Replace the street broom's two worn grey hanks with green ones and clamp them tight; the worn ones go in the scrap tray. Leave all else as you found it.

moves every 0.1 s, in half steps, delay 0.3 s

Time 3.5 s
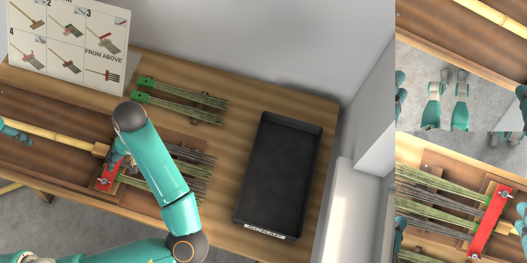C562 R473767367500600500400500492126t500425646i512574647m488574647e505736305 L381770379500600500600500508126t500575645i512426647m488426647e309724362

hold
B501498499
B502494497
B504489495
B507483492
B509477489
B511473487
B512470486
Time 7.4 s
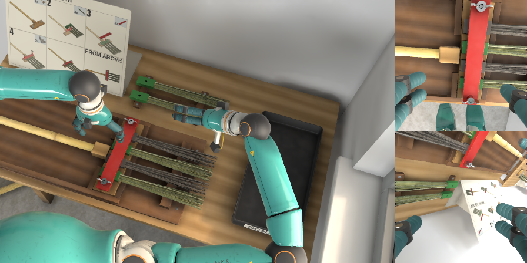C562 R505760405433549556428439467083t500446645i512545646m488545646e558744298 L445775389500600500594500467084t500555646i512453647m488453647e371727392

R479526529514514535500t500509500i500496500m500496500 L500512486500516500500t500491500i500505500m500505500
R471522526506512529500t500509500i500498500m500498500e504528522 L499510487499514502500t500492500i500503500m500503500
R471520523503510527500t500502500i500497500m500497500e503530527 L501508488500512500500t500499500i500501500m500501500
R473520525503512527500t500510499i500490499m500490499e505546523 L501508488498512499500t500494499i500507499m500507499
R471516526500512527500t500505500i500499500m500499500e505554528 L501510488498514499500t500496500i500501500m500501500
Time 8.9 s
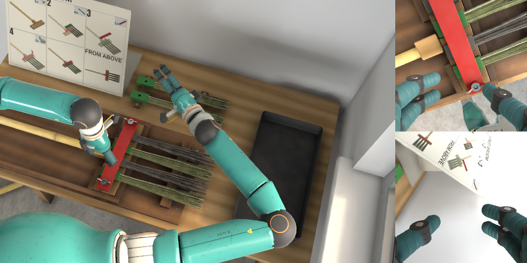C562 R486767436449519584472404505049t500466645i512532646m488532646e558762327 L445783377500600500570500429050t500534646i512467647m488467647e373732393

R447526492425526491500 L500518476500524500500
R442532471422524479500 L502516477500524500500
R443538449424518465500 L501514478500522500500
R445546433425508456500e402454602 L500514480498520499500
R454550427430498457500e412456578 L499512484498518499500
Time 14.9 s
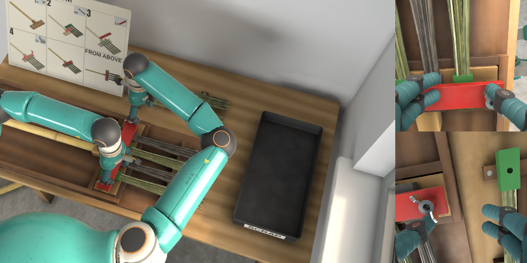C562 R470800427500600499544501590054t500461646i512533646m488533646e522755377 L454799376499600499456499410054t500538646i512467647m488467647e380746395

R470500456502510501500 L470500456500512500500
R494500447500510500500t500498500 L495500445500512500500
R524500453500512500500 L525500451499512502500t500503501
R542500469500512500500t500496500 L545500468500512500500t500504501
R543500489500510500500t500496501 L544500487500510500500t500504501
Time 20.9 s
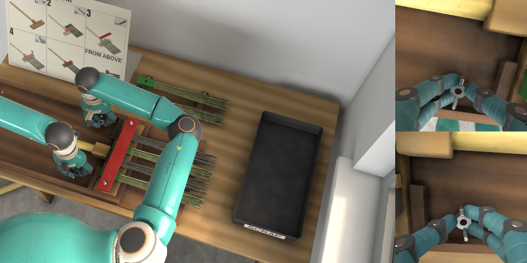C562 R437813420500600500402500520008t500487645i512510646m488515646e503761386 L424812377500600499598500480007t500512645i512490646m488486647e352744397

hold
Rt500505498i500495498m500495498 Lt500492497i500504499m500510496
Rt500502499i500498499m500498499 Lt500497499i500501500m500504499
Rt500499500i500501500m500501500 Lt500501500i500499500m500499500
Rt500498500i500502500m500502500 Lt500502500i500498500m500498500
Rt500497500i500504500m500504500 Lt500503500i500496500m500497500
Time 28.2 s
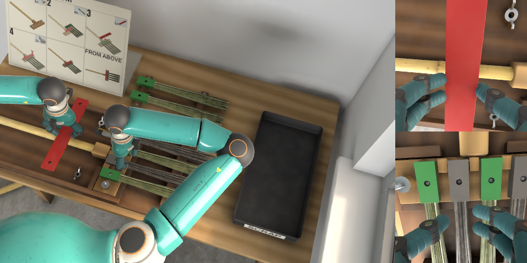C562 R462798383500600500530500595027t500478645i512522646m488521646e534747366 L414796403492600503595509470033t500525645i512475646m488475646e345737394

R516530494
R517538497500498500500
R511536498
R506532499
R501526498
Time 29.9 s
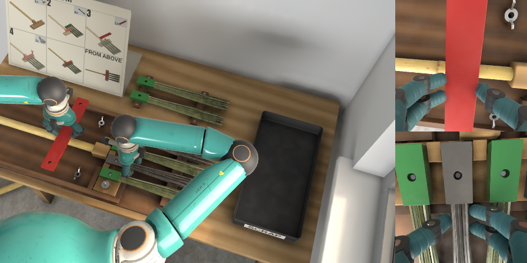C562 R465809382500600500529500596020t500480646i512517647m488517647e537753364 L415796402492600503595509470033t500525645i512475646m488475646e345737394

R500498500t500522489m500483493
R500488500m500483493
R500476500t500522490m500482493
R500464500
R504454498
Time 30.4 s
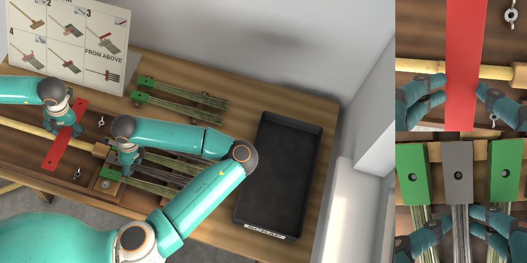C562 R465808382500600500529500596017t500483645i512517646m488517646e537752364 L415796402492600503595509470033t500525645i512475646m488475646e345737394

R525440496500490500500
R553434491500478497500
R589454482500464497500
R615484477500454497500
R631502476500448497500
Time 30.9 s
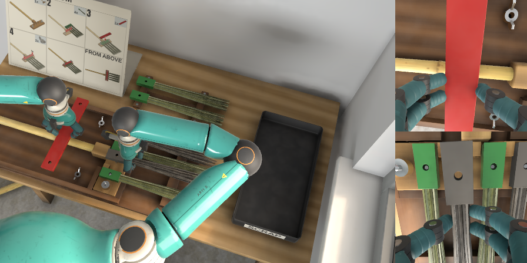C562 R471794381500600500522500598017t500483645i512517646m488517646e541746358 L414796403492600503595509470033t500525645i512475646m488475646e345737394

R632502474501446498500
R629500474501446498500
R632500474500446497500
R632502474501446496500e494464375
R632502477502446497500
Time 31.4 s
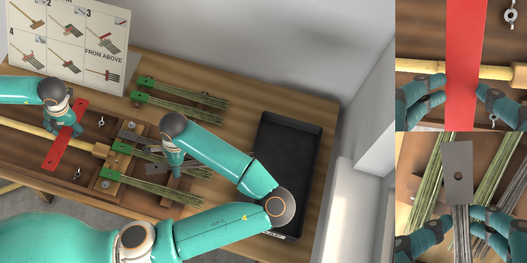C562 R504793374501600501477499597017t500483645i512517646m488517646e555737320 L415796402492600503595509470033t500525645i512475646m488475646e345737394

R631500476502446497500
R632500474501446496500
R632500474501446496500
R631502476502446497500
R631504476502446497500e495506472
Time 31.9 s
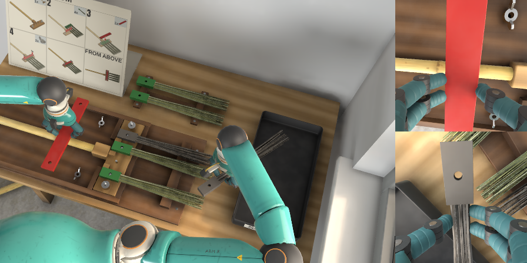C562 R539793367502600502434500575017t500483645i512517646m488517646e551730292 L415796402492600503595509470033t500525645i512475646m488475646e345737394

R626512475502448497500e502512487
R603544480501456498500
R571576487500470497500
R535582496500484497500
R509570501
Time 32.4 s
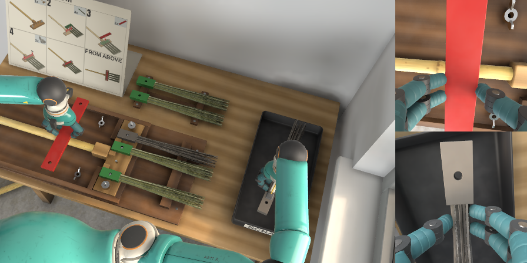C562 R574800359500600504406499535017t500483645i512517646m488517646e550731286 L415796402492600503595509470033t500525645i512475646m488475646e345737394

R499548502
R497530500501500498500
R497514500
hold
R500500500
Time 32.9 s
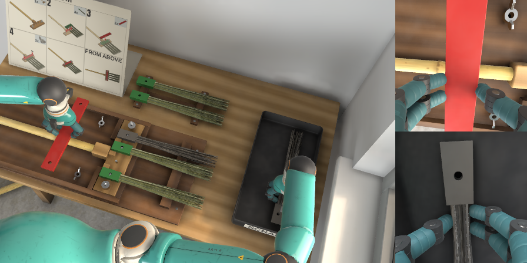C562 R576813359501600504405500531017t500483645i512517646m488517646e552732290 L415796402492600503595509470033t500525645i512475646m488475646e345737394

hold
Rt500516493i500487495m500486494
Rt500506498i500495498m500495498
Rt500499500i500501500m500501500
Rt500498500i500502500m500502500
Rt500497500i500503500m500503500
hold
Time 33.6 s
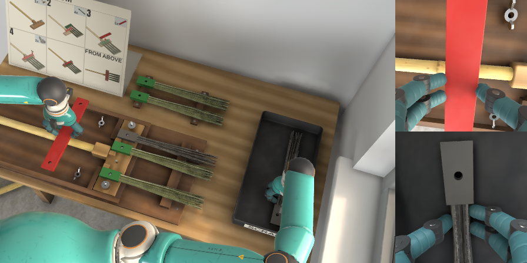C562 R576814359501600504405500531018t500482645i512517646m488517646e552732290 L415796402492600503595509470033t500525645i512475646m488475646e345737394

hold
Ri500502500m500502500
R500496500t500499500
R500478500
R499454502
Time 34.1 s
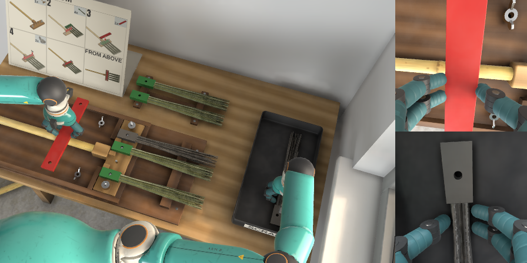C562 R576814359501600504405500531025t500478645i512520646m488521646e552732290 L415796402492600503595509470033t500525645i512475646m488475646e345737394

R490424507500504500500t500499500
R474408519500510500500e498500496
R443434545499524502500
R414472572499538502500
R399496583497544500500
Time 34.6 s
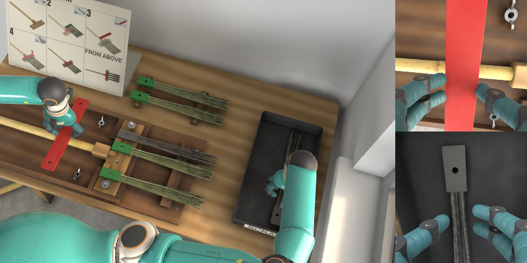C562 R574799361502600505406500534027t500477645i512522646m488522647e551731288 L415796402492600503595509470033t500525645i512475646m488475646e345737394

R395502585497546500500
R395502585499546502500
R396504583500546503500
R396504583500546503500
R396502583499546504500
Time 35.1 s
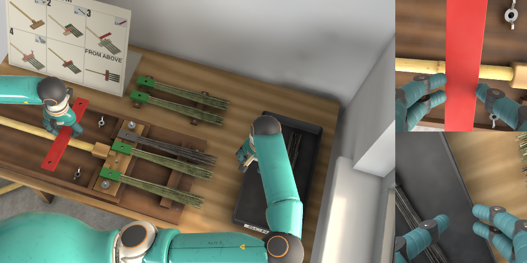C562 R546796384503600502429501570028t500477645i512522646m488522647e555734307 L415796402492600503595509470033t500525645i512475646m488475646e345737394

R396502583499546502500e482532618
R397502581499546502500e469528618
R396502583500546503500e458522613
R396504583500546503500
R398502584500544500500
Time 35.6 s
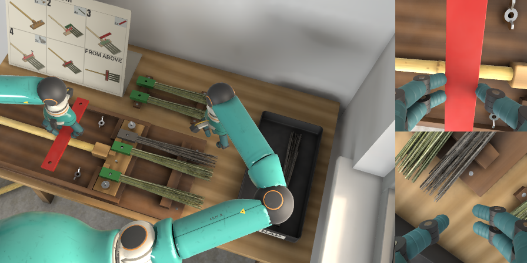C562 R521796405502600500460501592028t500477645i512522646m488522647e552743337 L415796402492600503595509470033t500525645i512475646m488475646e345737394

R396502583500544500500
R397502581502546501500
R397502581500546503500
R404502579500542503500
R414504569502536501500e411500559
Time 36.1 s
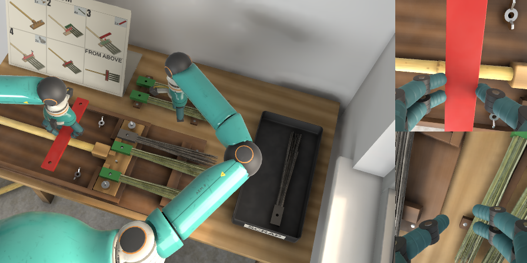C562 R494797428501600499501501600028t500477645i512522646m488522647e534748367 L415796403492600503595509470033t500525645i512475646m488475646e345737394

R442514547503526500500e436498538
R469522527503516500500 L500500500
R489518512
hold
hold
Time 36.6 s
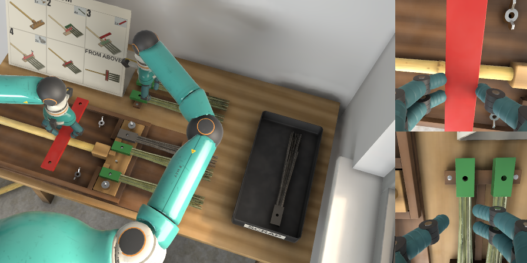C562 R475800443500600499529500596028t500477645i512522646m488522647e514750381 L414796403492600503595509470033t500525645i512475646m488475646e345736394

hold
R510516497t500501500i500499500m500498500
R520534497t500505499i500496499m500496499
R521544498499502502500t500501500i500499500m500499500
R517542497m500501500
R508538499t500498501i500502501
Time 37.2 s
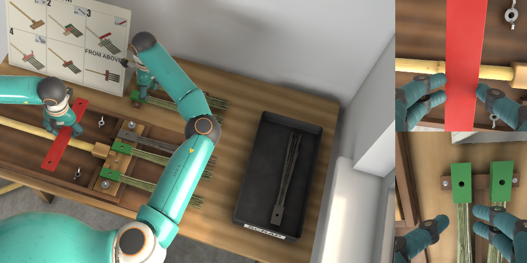C562 R476803443500600500530500595027t500477645i512521646m488521646e516752380 L414796403492600503595509470033t500525645i512475646m488475646e345737394

R503528500
R500516500
hold
hold
hold
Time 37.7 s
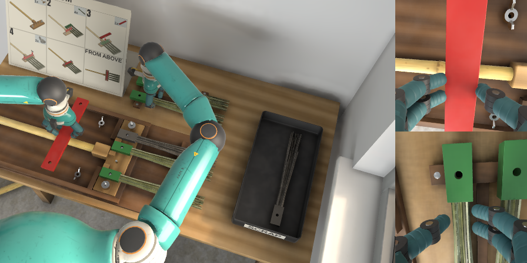C562 R479813443500600500531501595026t500478646i512521647m488521646e518756379 L415796403492600503595509470033t500525645i512475646m488475646e345737394

Rt500505500i500495500m500496500
hold
Rt500505500i500494500m500496500
Rt500501500i500499500m500495500
Rt500509496i500493497m500494498
Rt500518492i500487494m500488495
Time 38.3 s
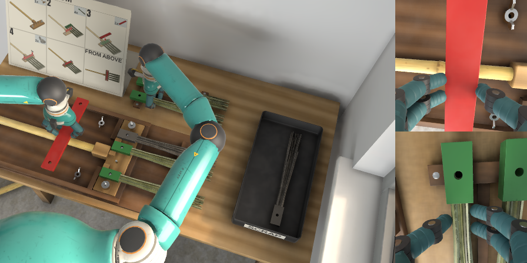C562 R479813443500600500531500595020t500481646i512518647m488518647e518756379 L415796403492600503595509470033t500525645i512475646m488475646e345737394

Rt500525488i500481492m500483493
Rt500523489i500482493
R500488500
R500464500
R499434494
R496410485501500498500
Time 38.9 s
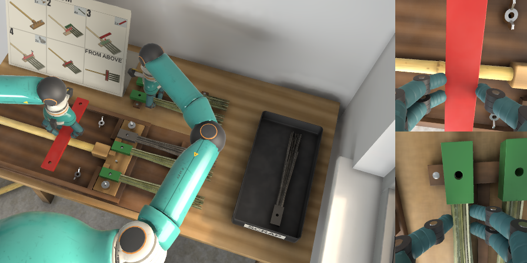C562 R479812443500600499531501595017t500483645i512517646m488517646e518756379 L415796403492600503595509470033t500525645i512475646m488475646e345737394

R490418459e519458484
R484452422500500497500e540468472
R478482396498500496500e549482466
R477494388e546490467
R475500387497500498500e542492466
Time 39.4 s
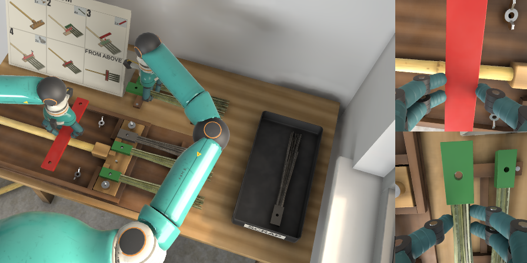C562 R477795434501600501531499595017t500483645i512517646m488517646e522747376 L414796403492600503595509470033t500525645i512475646m488475646e345737394

R475504387e533494472
R475502387497500498500e525490476
R474502385497500498500
R475510391497500498500
R479526399497500498500
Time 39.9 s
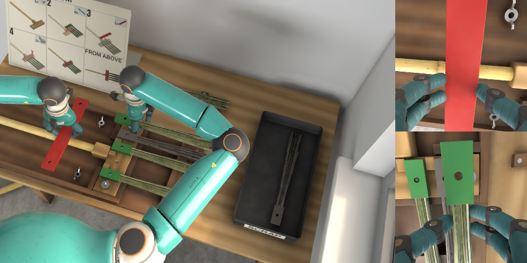C562 R470794404503600500530499595017t500483645i512517646m488517646e532744367 L415796403492600503595509470033t500525645i512475646m488475646e345737394

R484538427
R491546464
R497538490
R498520499m500482492
R500506500498500499500
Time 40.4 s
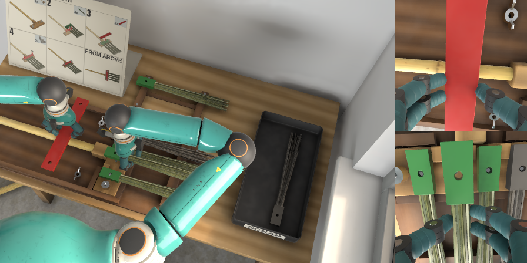C562 R465801382505600499530499595017t500483645i512517646m488517646e535746365 L415796403492600503595509470033t500525645i512475646m488475646e345737394

R500500500
hold
R500500500
R500504500
R498508499
R498510499
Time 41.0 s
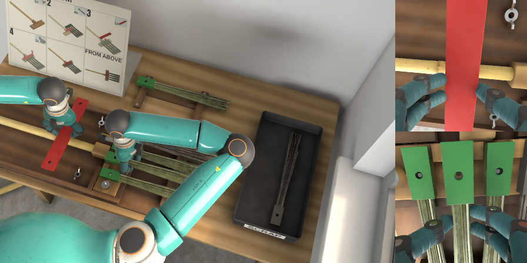C562 R465804382505600498530500595017t500483645i512517646m488517646e535747366 L415796403492600503595509470033t500525645i512475646m488475646e345737394

R500512500
R502512501
R500512500
R500514500
R500510500
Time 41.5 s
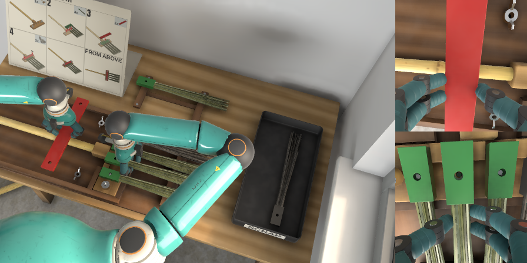C562 R465806382505600498530500595017t500483645i512517646m488517646e535749366 L415796403492600503595509470033t500525645i512475646m488475646e345737394

R500504500
hold
hold
Rt500511496i500491497m500491497
Rt500499500i500499500m500499500
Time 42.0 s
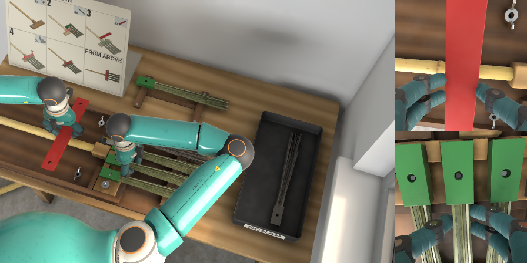C562 R465809382505600498530500595017t500483645i512517646m488517646e535750366 L415796403492600503595509470033t500525645i512475646m488475646e345737394

Rt500499500i500501500m500501500
Rt500498500i500503500m500503500
hold
hold
hold
hold
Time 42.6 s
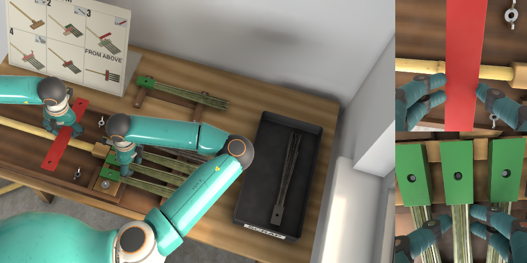C562 R465809382505600498530500595022t500480645i512519646m488519647e535750366 L415796403492600503595509470033t500525645i512475646m488475646e345737394

R500490500
R500470500
R503454517502500501500t500499500
R507452545502500504500t500498500i500501500e500474493
R510466571501500506500
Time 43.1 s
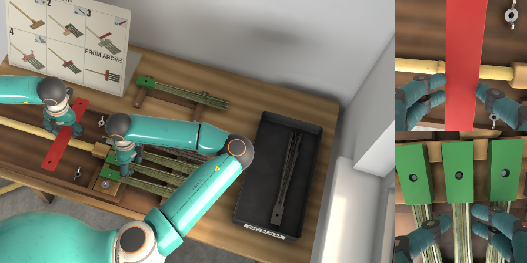C562 R465806382505600498530500595023t500480645i512520646m488520647e534748366 L415796403492600503595509470033t500525645i512475646m488475646e345737394

R513486588501500506500m500501500
R514500584502500504500
R511502564502500504500
R506502539
hold
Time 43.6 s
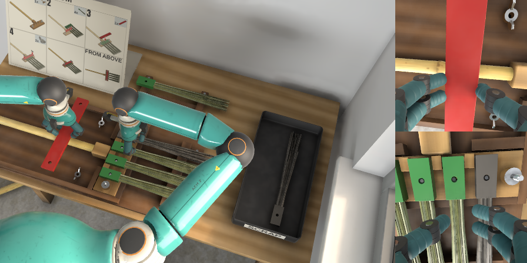C562 R468799400501600499531501595026t500478645i512521646m488521647e533747367 L415796403492600503595509470033t500525645i512475646m488475646e345737394

R500500503
hold
hold
R508514499
R518528496500498500500
R518536496
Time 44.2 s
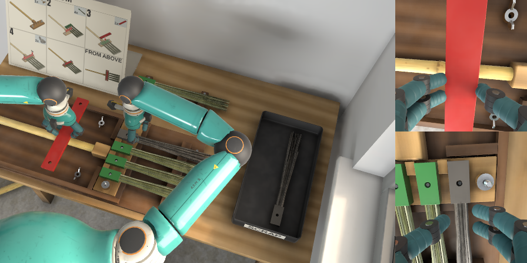C562 R469799405500600500530500595026t500478645i512521646m488521647e533747368 L415796403492600503595509470033t500525645i512475646m488475646e345737394

R511534495
R505532496
R503526500
R500514500
hold
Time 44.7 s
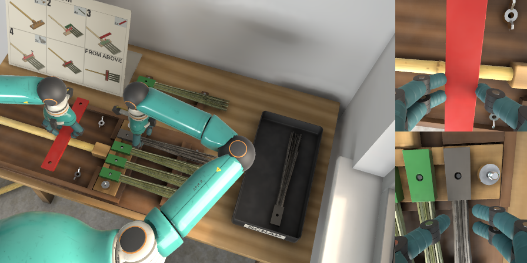C562 R472806404500600500530500596026t500478645i512521646m488521647e536751365 L415796403492600503595509470033t500525645i512475646m488475646e345737394

hold
hold
Rt500504500i500495500m500495500
hold
Rt500504500m500495500
Rt500499500i500501500m500498500
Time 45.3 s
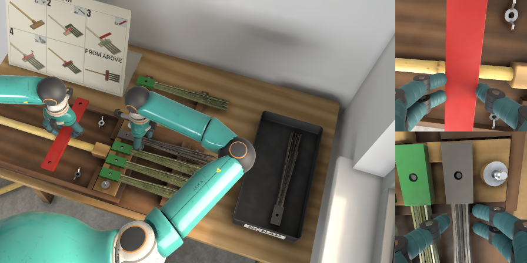C562 R472809404500600500530500596025t500479645i512521646m488521647e536752365 L415796403492600503595509470033t500525645i512475646m488475646e345737394

Rt500508497i500494498m500494498
Rt500517493i500487495m500487495
Rt500524489i500482492m500482492
Rt500522490i500483493
R500494500i500482493m500482493
R500482500
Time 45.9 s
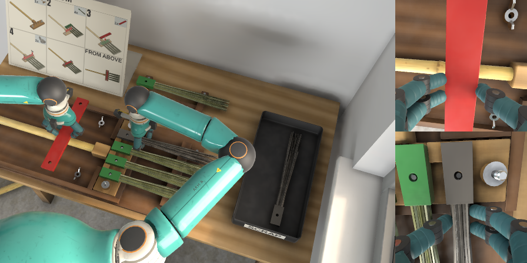C562 R472809404500600500530500596017t500482645i512517646m488517646e536752365 L415796403492600503595509470033t500525645i512475646m488475646e345737394

R500470500
R500460500i500483494
R513446495500494500500e507470487 Le500500500
R536432484501482498500e523464467 Li500513496
R568442470500466497500e544468443
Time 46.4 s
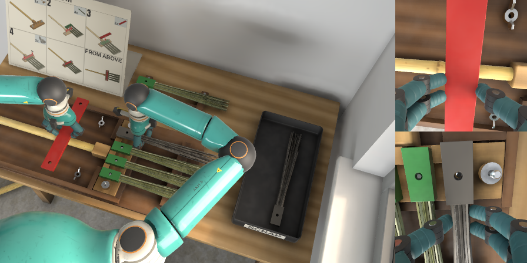C562 R472803404500600500530500596017t500483645i512517646m488517646e536750365 L415796403492600503595509470033t500525645i512475646m488475646e345737394

R600472456500452497500
R619494450500444497500
R624504446500440497500
R624502446500440497500
R624502446500440497500
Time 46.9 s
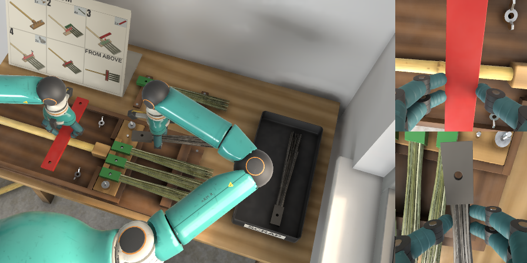C562 R492793395501600501496500600017t500483645i512517646m488517646e548743347 L415796403492600503595509470033t500525645i512476646m488475646e345737394

R624500446500438497500
R624500446500438497500
R624502446502438497500e495472383
R624502446502438497500
R623502448501440498500
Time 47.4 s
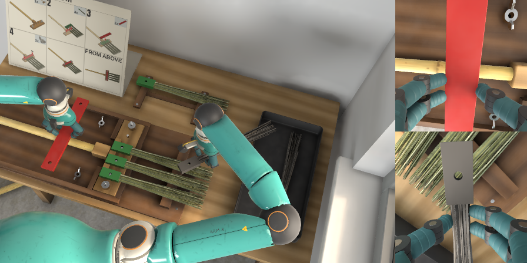C562 R525793380502600501444500583017t500483645i512517646m488517646e555735312 L415796403492600503595509470033t500525645i512476646m488475646e345737394

R626504448501440498500
R613524453502446497500
R584562465502458497500e494504471
R552582478500472497500
R521578491
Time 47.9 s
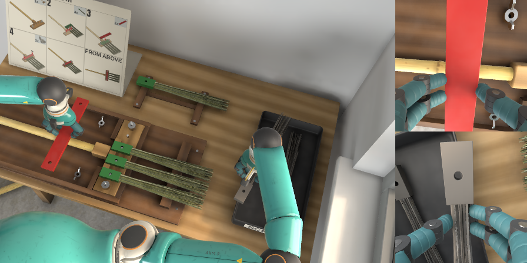C562 R558795366501600504410499543017t500483645i512517646m488517646e551731289 L415796403492600503595509470033t500525645i512476646m488475646e345737394

R504560498501496498500
R497540500
R500522500
hold
hold
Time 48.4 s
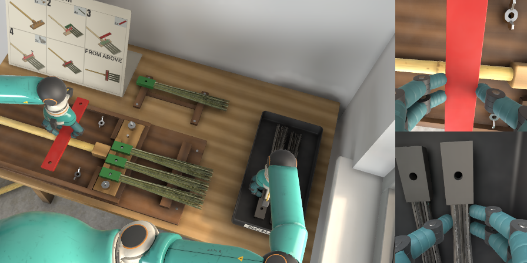C562 R564813362501600504405500531017t500483645i512517646m488517646e552732290 L415796403492600503595509470033t500525645i512476646m488475646e345737394

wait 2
Rt500516493i500487495m500487495
Rt500506498i500495499m500495499
Rt500499500i500501500m500501500
Rt500498500i500502500m500502500
Rt500497500i500503500m500503500
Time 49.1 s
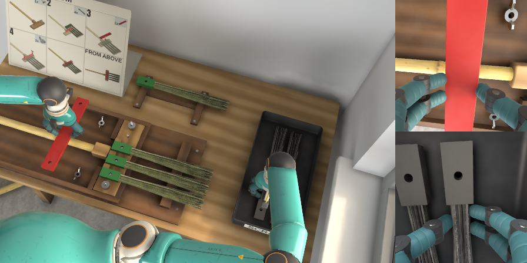C562 R565814362501600504405500531018t500482645i512517646m488517647e552732290 L415796403492600503595509470033t500525645i512476646m488475646e345737394

hold
hold
Ri500502500m500502500
R500496500t500499500
R500478500
R499456502
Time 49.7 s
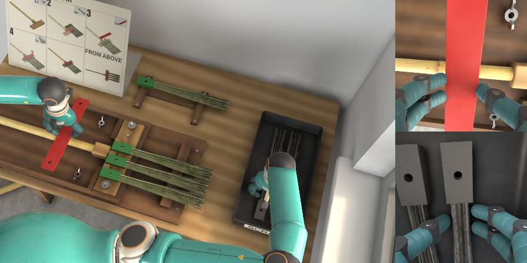C562 R565814362501600504405500531025t500478645i512520646m488521647e552732290 L415796403492600503595509470033t500525645i512476646m488475646e345737394

R493426507500504500500
R480410520500510500500t500499500
R453434548497524500500e512508535
R428472576497536500500e521518574
R412494595499544502500
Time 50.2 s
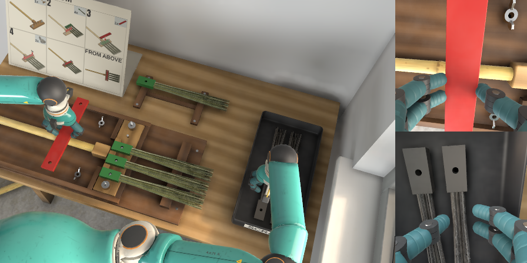C562 R563799365502600505406500534027t500478645i512522646m488522647e551731289 L415796403492600503595509470033t500525645i512476646m488475646e345737394

R411502596499546502500
R410502595499546502500
R411502594499546502500
R412502595499546502500
R411504596499546502500e475528625
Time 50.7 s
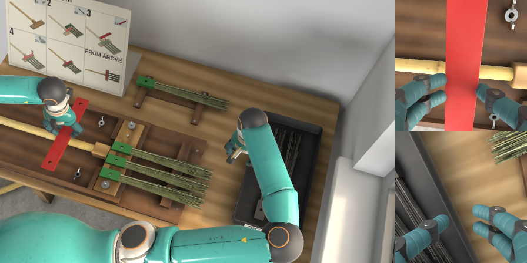C562 R541796388503600502426500567028t500477645i512522646m488522647e556737314 L415796403492600503595509470033t500525645i512476646m488475646e345737394

R411504594500546503500
R410502595502546501500
R414502593500546500500
R412502595500546503500
R411504594500546503500
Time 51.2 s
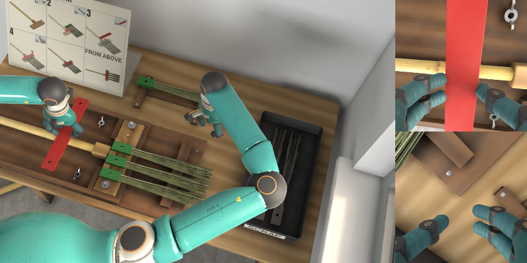C562 R518797414502600500460500592028t500477645i512522646m488522647e548745346 L415796403492600503595509470033t500525645i512476646m488475646e345737394

R411502594502546501500
R411502594502544501500e401504587
R412504595502544501500e390500578
R419502589502542501500e382500568
R429502579502538501500e382502555
